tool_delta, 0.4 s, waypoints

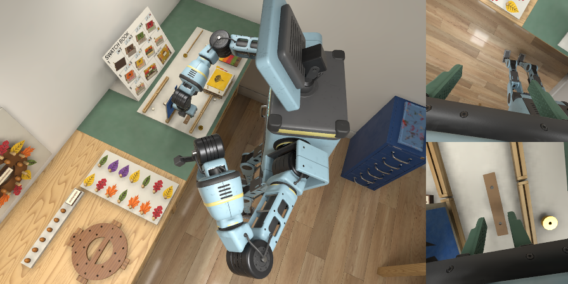R -58 1267 806, 11 97 23, 91 0 -41, 36. L 31 891 327, 0 100 0, 16 0 99, 110. Base. Camera 2120, 5 89 45, 100 -6 0

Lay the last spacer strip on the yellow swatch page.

R486502525500500499500 L500500500 B500500500
